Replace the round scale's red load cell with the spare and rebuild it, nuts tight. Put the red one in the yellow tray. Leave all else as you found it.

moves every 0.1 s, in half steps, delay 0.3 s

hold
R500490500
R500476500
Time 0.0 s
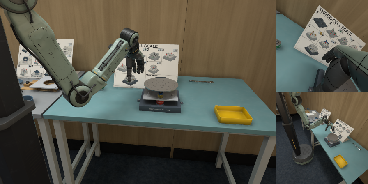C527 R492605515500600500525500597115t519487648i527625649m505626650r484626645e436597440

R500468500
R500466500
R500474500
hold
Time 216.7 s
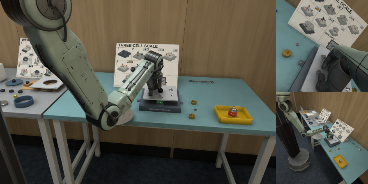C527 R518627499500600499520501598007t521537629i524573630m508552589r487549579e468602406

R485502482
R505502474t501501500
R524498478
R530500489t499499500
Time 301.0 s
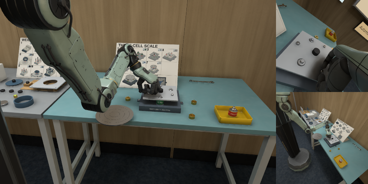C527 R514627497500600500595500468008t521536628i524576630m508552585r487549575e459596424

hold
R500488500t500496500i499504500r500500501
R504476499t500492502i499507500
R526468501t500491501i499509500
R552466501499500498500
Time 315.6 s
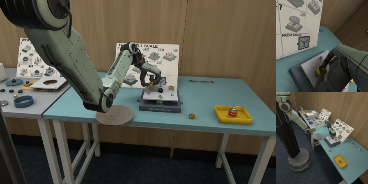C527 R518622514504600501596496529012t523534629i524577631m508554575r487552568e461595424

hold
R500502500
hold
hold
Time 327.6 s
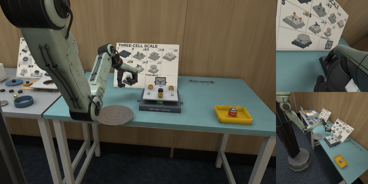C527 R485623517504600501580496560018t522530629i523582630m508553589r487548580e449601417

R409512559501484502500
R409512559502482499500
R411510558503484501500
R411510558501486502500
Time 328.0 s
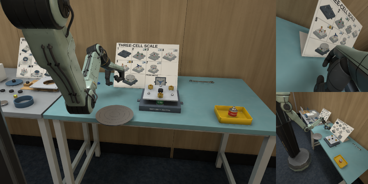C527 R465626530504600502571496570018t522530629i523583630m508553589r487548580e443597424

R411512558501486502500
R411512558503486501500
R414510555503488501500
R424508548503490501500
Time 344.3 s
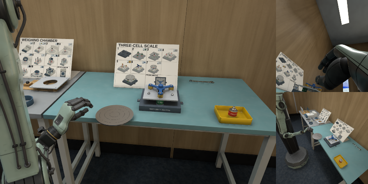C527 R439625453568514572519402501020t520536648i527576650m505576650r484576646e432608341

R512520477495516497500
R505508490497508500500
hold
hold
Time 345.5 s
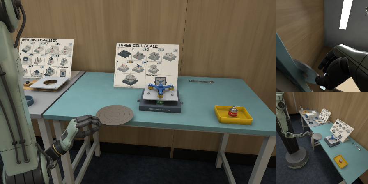C527 R453639442587512547511401506020t520536648i527576650m505576650r484576646e427609346

R548500527
R541500523
R533500516
R526500515
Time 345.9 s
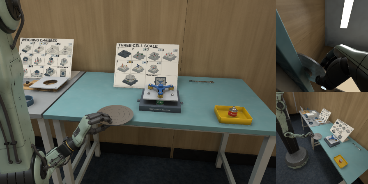C527 R463639447587512547511401506020t520536648i527576650m505576650r484576646e424610348

R520500511
R511500506
hold
hold
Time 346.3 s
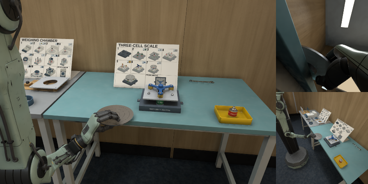C527 R472639452587512547511401506020t520536648i527576650m505576650r484576646e423610351

Rt500503501i500495500m500496500r500496500
Rt500504501i500494500m500494500r500495500
Rt500505500i500494500r500494500
Rt500506500i500493500m500494500r500494500
Rt500506500i500494500m500494500r500494500
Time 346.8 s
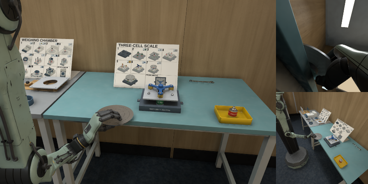C527 R473639453587512547511401506019t520537649i527575650m505575650r484576646e423610352

Rt500505500i500493500m500494500r500494500
Rt500506499i500495499m500494499r500494500
Rt501512496i499492497m500497498r500494500
Rt502523491i499487494m500494496r500496498
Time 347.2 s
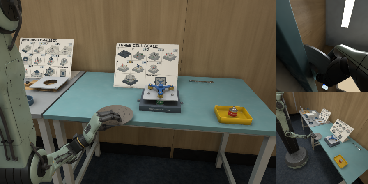C527 R473639453587512547511401506005t520543649i527567651m505567650r484568646e423610352

Rt504533485i499482491m501492495r501494497
Rt504531486i499482492r501494497
Rt503532486i499481492m501491496r501495498
Rt503531486
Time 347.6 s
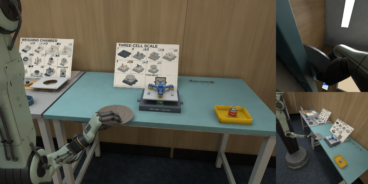C527 R473639453587512547511401506001t520545649i527564650m505565650r483564647e423610352

hold
hold
hold
R498492501
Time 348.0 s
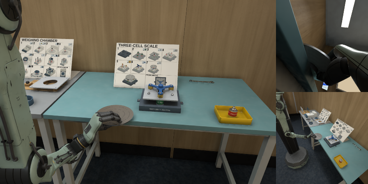C527 R474639453587512547510401506000t520546649i530564650m506564650r484564646e423610352

R500482500
R500474500
R499474498
R499474498
R500474500
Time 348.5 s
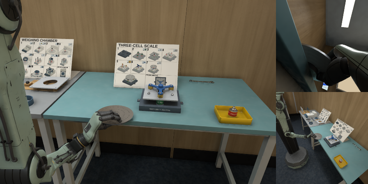C527 R474637453587512547511401506000t520545649i531562650m506564650r484564646e423610351

R500482500t505533486i495485493m500493496r501493497
hold
hold
hold
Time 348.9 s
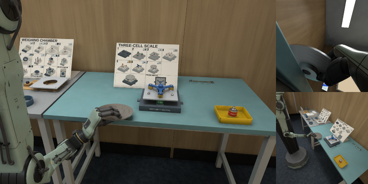C527 R473632453587513547511401507000t520544649i531561650m506564650r484565646e423610347

R500480500503498500500
R503460500503494500500
R508442503501488502500
R515430505501486502500
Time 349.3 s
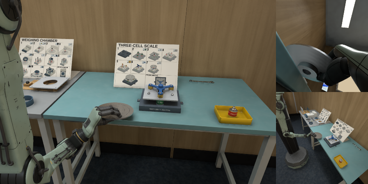C527 R474631453587513547511401507000t519544649i527562650m505564650r484565646e423610347

R525424513503482500500
R534428521503480500500
R546436529503478500500
R553446533503476500500
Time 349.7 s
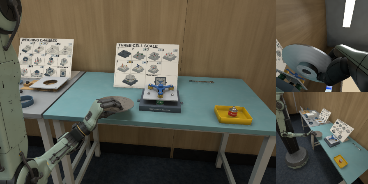C527 R475620455583513554511401507000t519544649i527562650m505564650r484565646e421608339

R556460534503478500500
R557472532503480500500
R556480534501480502500
R553486533501480502500
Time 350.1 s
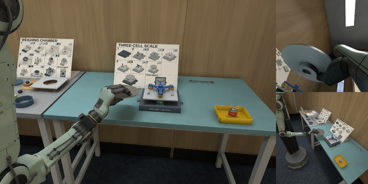C527 R485606461573513567510401509000t519544649i527562650m505564649r484564646e416608338

R553488531501482502500
R554492532501482502500
R556494534501482502500
R556496534500480503500i499486494m501493497r501493496
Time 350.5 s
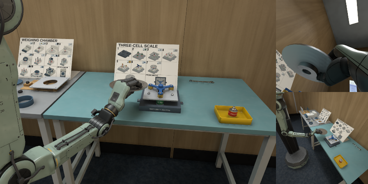C527 R496602469562513578508401510000t519544649i527562650m505564649r484564646e416610348

R561498537500478503500
R569498543500478503500
R575498546498476501500t506534485r501494497
R575498549498476501500
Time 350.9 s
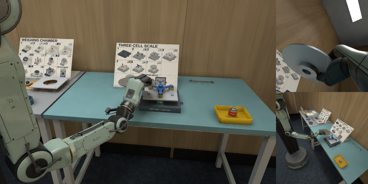C527 R508601477550514586507401512000t519544649i527562650m505564650r484564646e424610360

R571500545500480503500
R565500541500482503500
R560500538498484501500
R553502536498486501500
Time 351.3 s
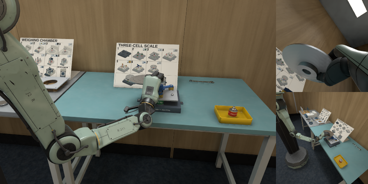C527 R523601488533514593504401514000t519545649i527562650m505564650r484564645e443607375

R546504532498490501500
R535508525498492501500
R526512517
R515510508500498503500
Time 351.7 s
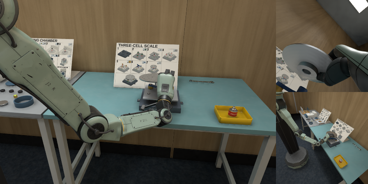C527 R536602497521514597502401514000t519545649i527562650m505564650r484564645e463597388

hold
R502498499498500501500
R499496498
hold
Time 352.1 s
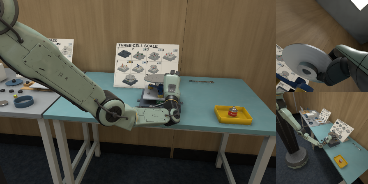C527 R542605501516514598502401514000t519545649i527562650m505564650r484564645e474588395

hold
R499506498
R497514497
R500516497500500503500
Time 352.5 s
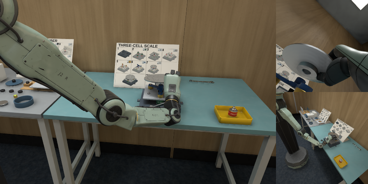C527 R542605501516515597502401515000t519545649i527562650m505564650r484564645e474588395

R500512497
R499512498
R499512498t507534485r501495498
R500510500
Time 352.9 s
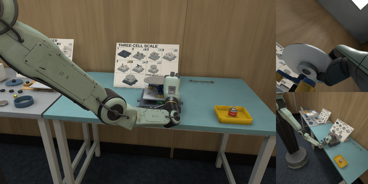C527 R542607501516516597503401515000t519545649i527562650m505564650r484564645e475587396

R501510502
R500510500496500501500
R499506498491500502500
R499506496490500504500
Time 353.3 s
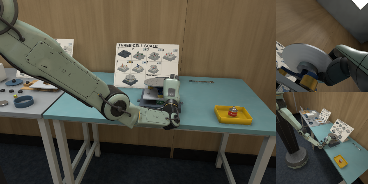C527 R542610501516516597503401515000t519545649i527562650m505564650r484565645e478584398

R499502496490500504500
R500504497490500504500
R500506497491500502500
hold
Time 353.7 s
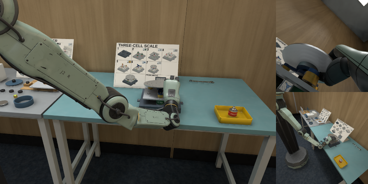C527 R542613501516521596504402521000t520545649i527562650m505564650r484565645e476587396

R499502498498500501500i499483492
R499502498
hold
R500502500499500498500t504525490i501487495m500495498r500499499
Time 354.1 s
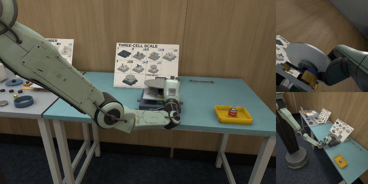C527 R542614500516527595505404527000t520546649i527564650m505564650r484562644e473590393

R500500500t501509497i501495498m500498499r500499500
Rt500499500i501500500m500501500r500501500
Ri499500500r500501500
Rt500499500i499501500m500501500r500502500
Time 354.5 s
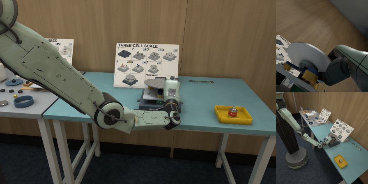C527 R542614500516527595505404527000t520546649i525564650m505563650r484562644e473590393

Rm500501500r500502500
Rt500498500i500503500m500503500r500504500
Rt500495499i500509500m500508500r500508501
Rt500490499i501511499m500511500r500511501
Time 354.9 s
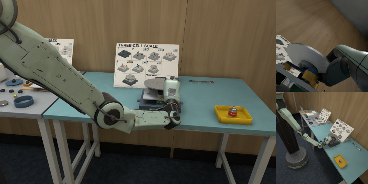C527 R542614500516527595504404527003t520543649i526566650m505565650r484563644e473590393

Rt500490499i501508500r500509501
Ri502503500m500504500
Rr500502500
hold
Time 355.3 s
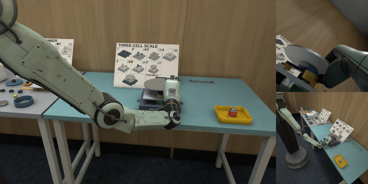C527 R542614500516528595504404527015t520538648i525573650m505572650r484571645e473590393

hold
Rt500501500
Rt500502501
R499500498t500503501
R498500491t499503501
R497498479t499503500
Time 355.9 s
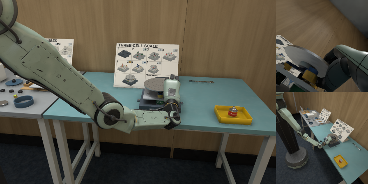C527 R542614500516527595504404527026t520531648i527576650m505576650r484576645e473590393

R494498463
R492500448t500502500
R490500440
R490498434
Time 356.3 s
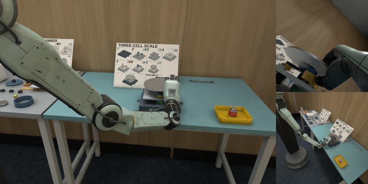C527 R541614499516528595504404527023t519534649i527576650m505576650r484576645e471592391

R489498433
R489498433
R490498443
R492498457
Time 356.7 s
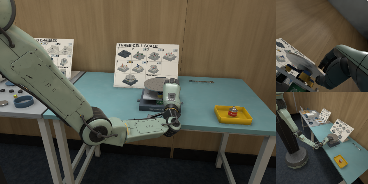C527 R540614487516528595504404528021t519536649i527576650m505576650r484576645e463599382

R497500479
hold
hold
R500500500
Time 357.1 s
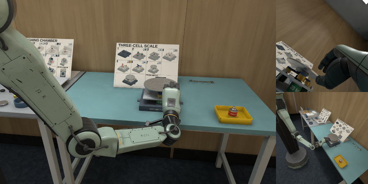C527 R537613472516528595504404527021t519536649i527576650m505576650r484576645e457603374

R497496497
R497484487
R497470479t500499500i500501500m500501500r500502500
R496456474t500495500i500504500m500505500r500505500
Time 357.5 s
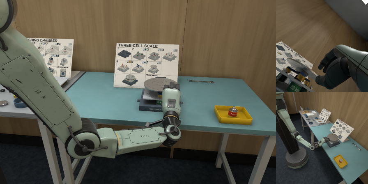C527 R537613472516528595504404527021t519536649i527576650m505576650r484576645e457603374

R496448474t500492500i500508500m500508500r500509500
R497444479t500489500i500510500m500510500r500510500
R497442481t500489500i500511500m500511500r500511500
R497442484t500488500i500511500m500511500r500511500
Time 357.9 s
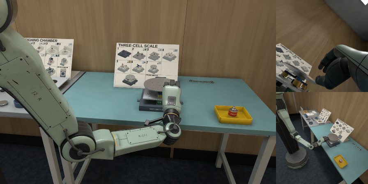C527 R536609469516528595504404527022t519536649i527577650m505577650r484577645e453605371

R498442489t500488500i500511500m500511500r500511500
R499448490t501488500i500511500m500511500r500511500
R499460493t501489500i500511500m500511500r500511500
R499478496t500489500i500512500m500511500r500511500
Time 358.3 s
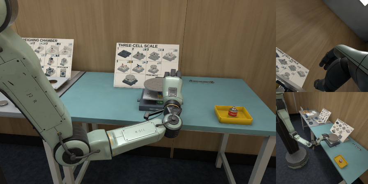C527 R536596464516528595504404528046t519524649i527589650m505589650r484589645e450606369

Rt500489500i500511500m500511500r500511500
Rt500488500i500511500m500511500r500511500
Rt500488500i500511500m500511500r500511500
Rt500489499i500509500m500511500r500511500
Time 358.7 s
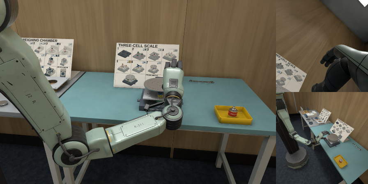C527 R535586462516528595504404528077t520508649i528605650m505604650r484605645e450606368

Rt500490498i500509499m500511500r500511500
hold
Ri500504499
Rt500499500
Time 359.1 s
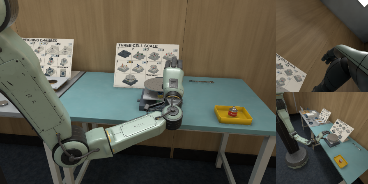C527 R535586462516528595504404527107t519493649i528619650m505618650r484619645e450606368

hold
hold
hold
hold
hold
